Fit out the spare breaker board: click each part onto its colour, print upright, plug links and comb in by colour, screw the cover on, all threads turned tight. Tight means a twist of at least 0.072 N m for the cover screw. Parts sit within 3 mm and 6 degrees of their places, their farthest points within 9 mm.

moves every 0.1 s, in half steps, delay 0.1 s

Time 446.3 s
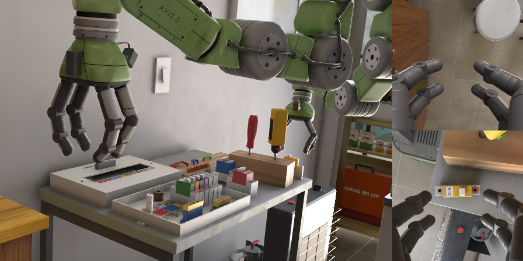C512 R584593659490596474406500535065t518460647i518540647m482540647r482460646e610542601 L466545430500600500586500450039t518528646i518473646m482473646r482528647e523509474

hold
hold
R503500500
R501506499t500501500i500498500m500498500r500502500
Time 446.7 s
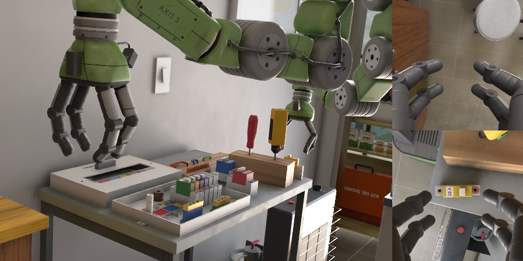C512 R585593659490596474406500535065t518460647i518540647m482540647r482460646e610542601 L466545430500600500587500450039t518528646i518473646m482473646r482528647e523509474

R500516497t500505499i500492499m500492499r500508499
R499526496500502500500t500502500i500498500m500498500r500502500
R500532497t500504500i500495500m500495500r500505500e502512493
R503532497t500500501i500501501m500501501r500499501e502506493
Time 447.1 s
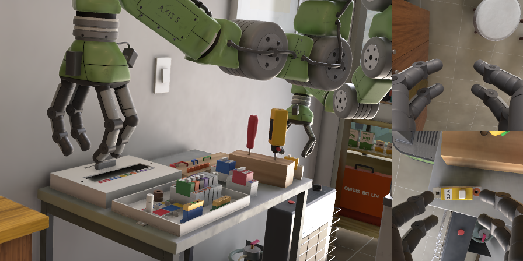C512 R584598658491596474406500535058t518463646i518536646m482536646r482464646e610545601 L466545430500600500586500450039t518528646i518473646m482473646r482528647e523509474

R501528499i500501500m500501500
R501520499r500498500
Rm500501500
hold
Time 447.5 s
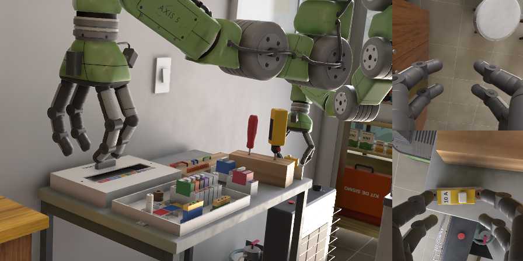C512 R584602658490596474406500535058t518463647i518537647m482537647r482463647e611546600 L466545430500600500586500450039t518528646i518473646m482473646r482528647e523509474

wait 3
R503500497
hold
hold
R503500500
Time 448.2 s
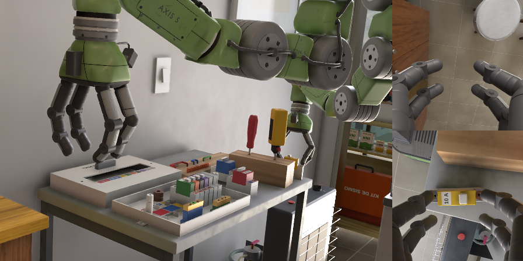C512 R584602658490596474406500535058t518463647i518537647m482537647r482463646e611546600 L466545430500600500586500450039t518528646i518473646m482473646r482528647e523509474

hold
Rt500503500i500497500m500497500r500503500
Rt500509500i500492500m500491500r500508500
Rt500512500i500488500m500488500r500512500
Rt500512500i500488500m500488500r500512500
Rt500503499i500496499m500496499r500504499
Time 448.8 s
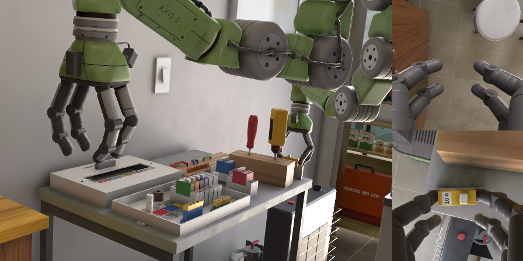C512 R584602658490596474406500535042t518472647i518530647m482527647r482473647e611546600 L466545430500600500586500450039t518528646i518473646m482473646r482528647e523509474

Rt500508497i500488497m500491497r500509497
Rt500513495i500480494m500485495r500514495
Rt500515495i500479493m500484494r500516495
Rt500516495i500477493m500487495r500513496
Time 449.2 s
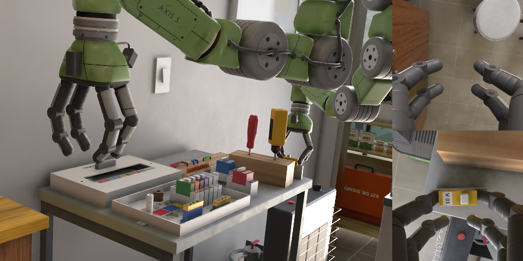C512 R584602658490596474406500535040t518473646i518529646m482514643r482486642e611546600 L466545430500600500586500450039t518528646i518473646m482473646r482528647e523509474

Rm500493498r500507498
Rm500497500
hold
hold
R503482500
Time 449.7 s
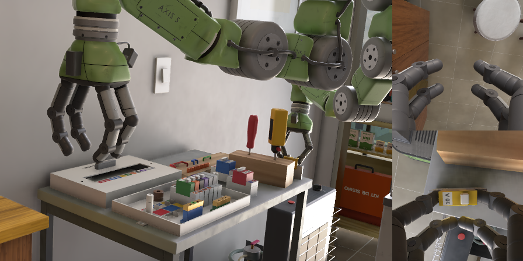C512 R584602658490596474406500535039t518473646i518528646m482508641r482492640e611546600 L466545430500600500586500450039t518528646i518473646m482473646r482528647e523509474

R503464500
R500448500
R497438500500498500500
R486430502500494503500
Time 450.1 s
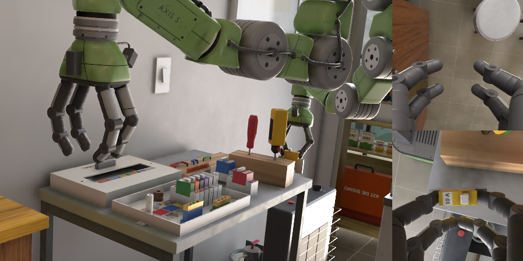C512 R584594658490596475406500535039t518473646i518528646m482507641r482492640e610542600 L466545430500600500586500450039t518528646i518473646m482473646r482528647e523509474

R473428506500490503500
R453432510499484501500
R436440512500480503500
R417448515500474506500
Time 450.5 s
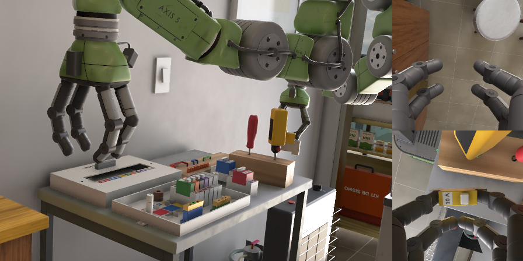C512 R576579659492596474404499526039t518473646i518528646m482507641r482492640e606530605 L466545430500600500586500450039t518528646i518473646m482473646r482528647e523509474

R406458517500468506500
R398460518500466506500
R397462517498466507500
R396464510498462507500
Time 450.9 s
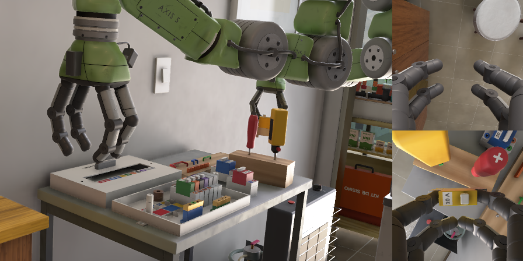C512 R555570663495596472400496503039t518473646i518528646m482507641r482492640e595521616 L466545430500600500586500450039t518528646i518473646m482473646r482528647e523509474

R395466497500456506500
R399472474500448506500
R406478452500440506500
R419486430500434503500
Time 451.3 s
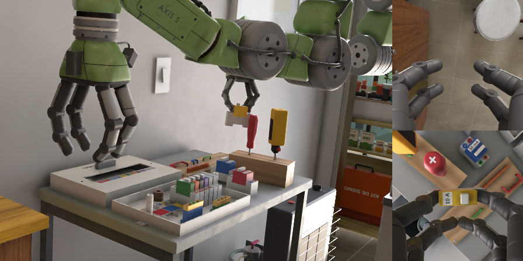C512 R533564660503595470405492469039t518473646i518528646m482507641r482492640e580513620 L466545430500600500586500450039t518528646i518473646m482473646r482528647e523509474

R431492414501432501500
R445498402501432501500
R453502397500432503500
R456504397499432501500
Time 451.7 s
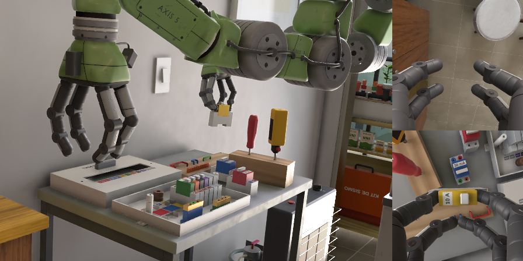C512 R519563641516596475433492426039t518473646i518528646m482507641r482492640e571509610 L466545430500600500586500450039t518528646i518473646m482473646r482528647e523509474

R456504397500434500500
R456504397500434500500
R456502397501434501500
R459502394501434501500
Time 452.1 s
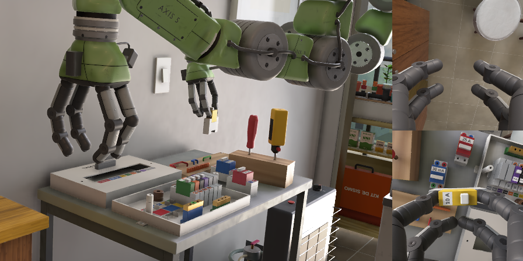C512 R509564619526595486477493403039t518473646i518528646m482507641r482492640e564507598 L466545430500600500586500450039t518528646i518473646m482473646r482528647e523509474

R465502392501436501500
R469502391501438501500
R472500391501438501500
R478500391503440503500
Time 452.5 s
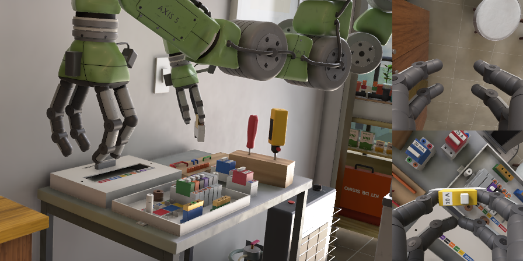C512 R501565596529596502524495403039t518473646i518528646m482507641r482492640e559505585 L466545430500600500586500450039t518528646i518473646m482473646r482528647e523509474

R481500391503442503500
R484504391503444503500
R486508394501448504500
R490524407501456504500
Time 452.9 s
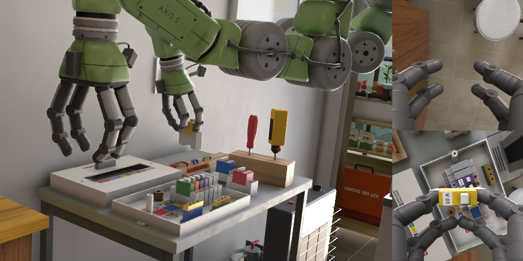C512 R496566573524596516563497422039t518473646i518528646m482507641r482492640e558506571 L466545430500600500586500450039t518528646i518473646m482473646r482528647e523509474

R492540424501462504500
R497554452500476503500
R500562476500488503500
R502564493
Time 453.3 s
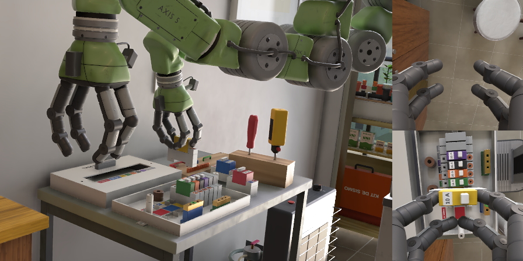C512 R494576559518596522579499439039t518473646i518528646m482507641r482492640e558512565 L466545429500600500586500450039t518528646i518473646m482473646r482528647e523509474

R503564500
R503564503
R503560503499500501500
R504548502
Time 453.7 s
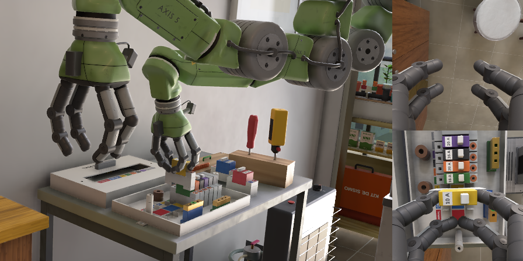C512 R494590558517596522580500440039t518473646i518528646m482507641r482492640e557518564 L466545430500600500586500450039t518528646i518473646m482473646r482528647e523509474

R503536500
R503518500
R504506502
hold
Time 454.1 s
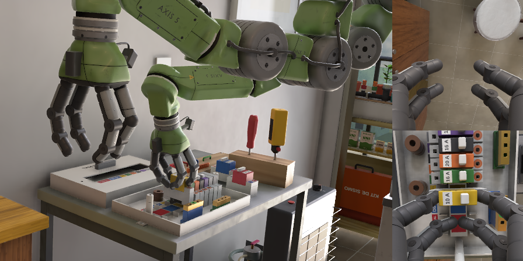C512 R493597558517596522580500440039t518473646i518528646m482507641r482492640e557520564 L466545430500600500586500450039t518528646i518473646m482473646r482528647e523509474

hold
hold
hold
hold
R505500503504500496500
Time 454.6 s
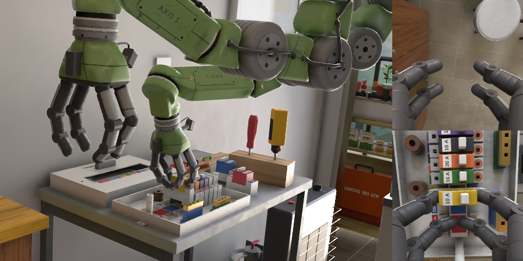C512 R494597558517596522580500440039t518473646i518528646m482507641r482492640e557520564 L466545430500600500586500450039t518528646i518473646m482473646r482528647e523509474

R507502507507500493500
R505504506
R505504503
R504504502
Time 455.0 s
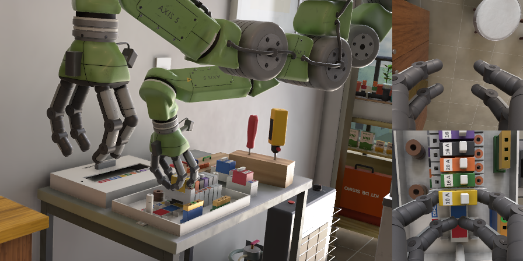C512 R494598560520595525580499440039t518473646i518528646m482507641r482492640e555519563 L466545430500600500586500450039t518528646i518473646m482473646r482528647e523509474

R504502502
R503504500
R503506500
R504508502
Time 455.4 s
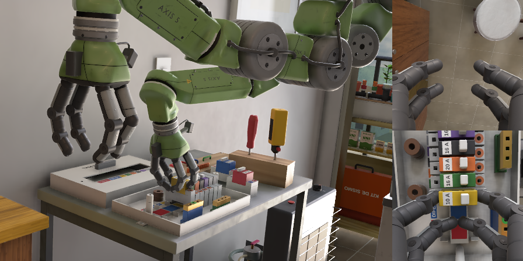C512 R494599559519595525580499440039t518473646i518529646m482507641r482492640e554519563 L466545430500600500586500450039t518528646i518473646m482473646r482528647e523509474

R504510502
R505510503
hold
R507508505500500500500
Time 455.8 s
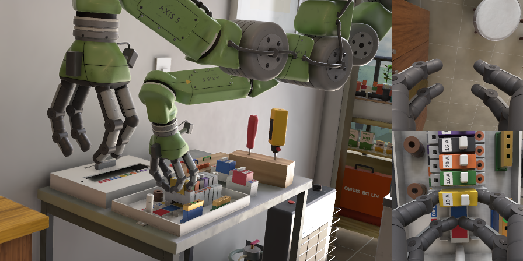C512 R494599559519595525580500440039t518474646i518529646m482507641r482492640e554519563 L466545430500600500586500450039t518528646i518473646m482473646r482528647e523509474

hold
R507506505
R507496505
R507488505
R504486502
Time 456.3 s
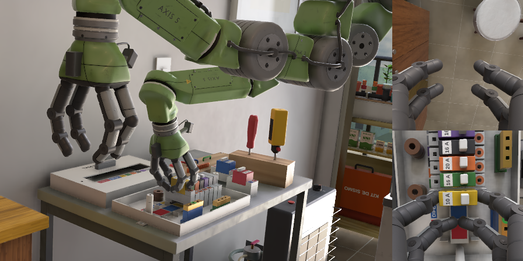C512 R494598560520595525580499440039t518473646i518529646m482507641r482492640e554519563 L466545430500600500586500450039t518528646i518473646m482473646r482528647e523509474

hold
hold
hold
hold
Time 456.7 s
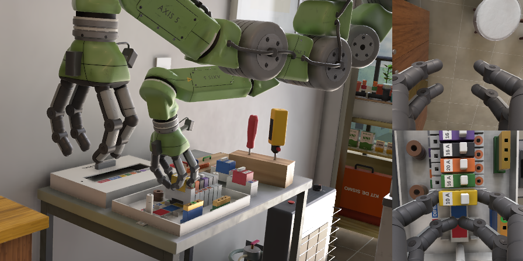C512 R494597560519595525580500440039t518473646i518529646m482507641r482492640e555519563 L466545430500600500586500450039t518528646i518473646m482473646r482528647e523509474

hold
R504500502
R504502502500502500500
hold
R503500500500500500500
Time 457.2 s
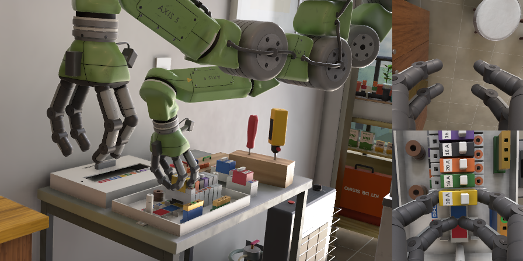C512 R494598560520595525579499439039t518473646i518529646m482507641r482492640e554519563 L466545430500600500586500450039t518528646i518473646m482473646r482528647e523509474

R504502502
R504502502
R504504502
R503506500
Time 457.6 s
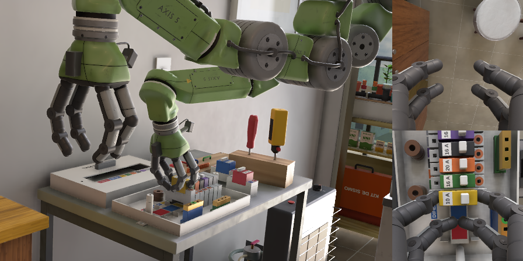C512 R494598560520595525580499440039t518473646i518529646m482507641r482492640e554519563 L466545430500600500586500450039t518528646i518473646m482473646r482528647e523509474

R503508500t500515497i500476493r500500501
R504510502
hold
hold
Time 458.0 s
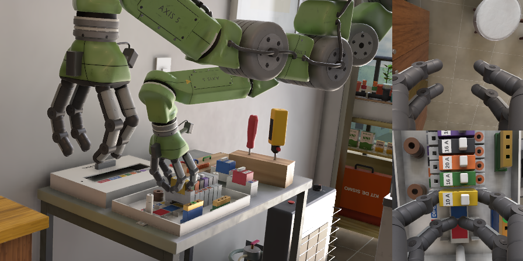C512 R494599559520595525580500439039t518474647i518529646m482507641r482492641e553519563 L466545429500600500587500450039t518528646i518473646m482473646r482528647e523509474

hold
Rt500513496i500478493m500501500r500499500
hold
R507506505i500479494m500502501
R510504505i500477494m500500501
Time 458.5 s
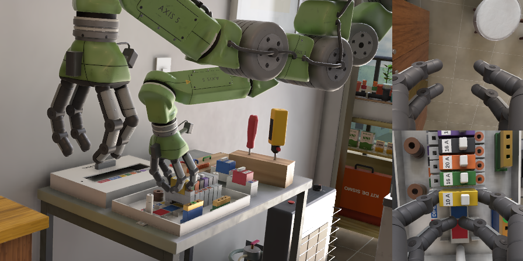C512 R494599559520595525580500440039t519474646i518529646m482508641r482491642e553519563 L466545430500600500586500450039t518528646i518473646m482473646r482528647e523509474

R508504503t500514496i500477493m500499500r500501499
R506502500i500476493
R501502499
R504502499
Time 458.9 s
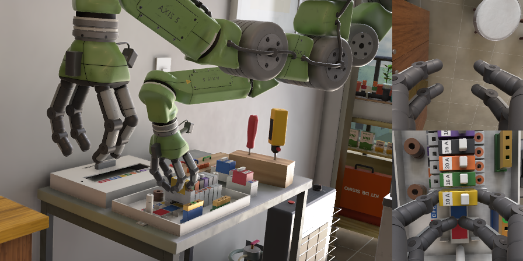C512 R494599559520595525580500440039t519474646i518529646m482508641r482492641e554519563 L466545430500600500586500450039t518528646i518473646m482473646r482528647e523509474

R504498502
R503500503
R501500504
R504498504
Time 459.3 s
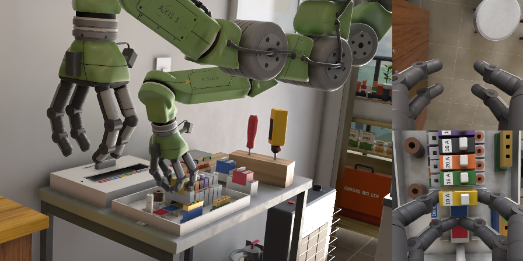C512 R494599559520595525580499439039t519473647i518529646m482508641r482492641e553519563 L466545430500600500586500450039t518528646i518473646m482473646r482528647e523509474

hold
R504502502
R504504502
R504504502
